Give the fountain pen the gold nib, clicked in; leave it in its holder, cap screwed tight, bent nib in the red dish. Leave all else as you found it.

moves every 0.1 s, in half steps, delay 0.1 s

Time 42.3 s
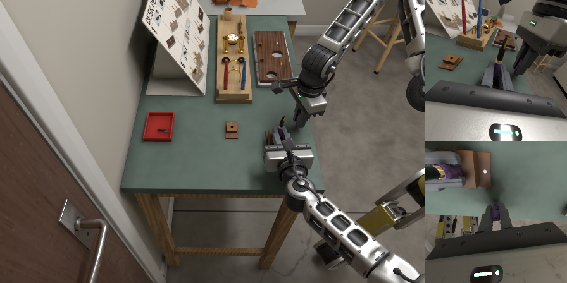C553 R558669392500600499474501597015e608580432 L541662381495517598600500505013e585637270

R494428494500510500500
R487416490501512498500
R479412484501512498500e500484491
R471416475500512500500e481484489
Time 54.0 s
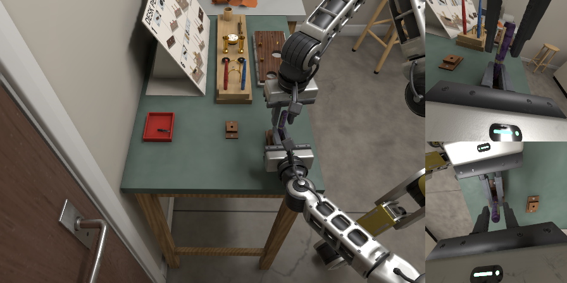C553 R541651377500600500402500480030e592568420 L541662381495517598600500505013e585637270

R500500500499390502500
R500500500500390500500
R500500500500392500500
R500500500500392500500
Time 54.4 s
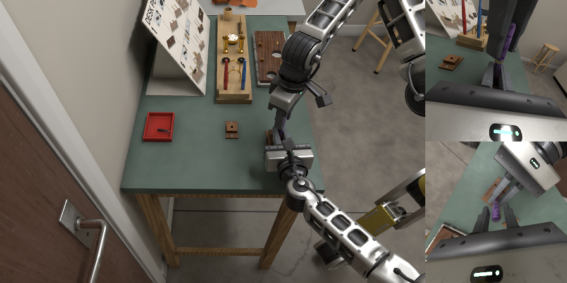C553 R541651377500600500448500414030e591578426 L541662381495517598600500505013e585637270

R500500500500390500500
R500500500500390500500
R500500500500390500500
R500500500500390500500
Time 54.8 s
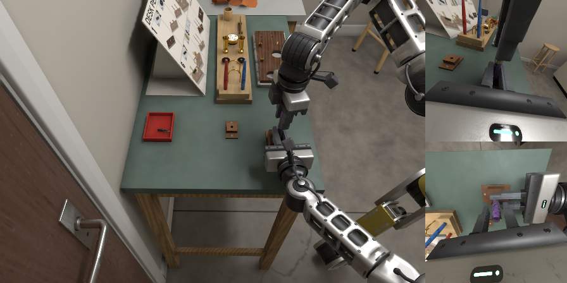C553 R541651377500600500528500404030e589587430 L541662381495517598600500505013e585637270

R500502500500390500500
R500500500500390500500
R500500500500390500500
R500500500500390500500
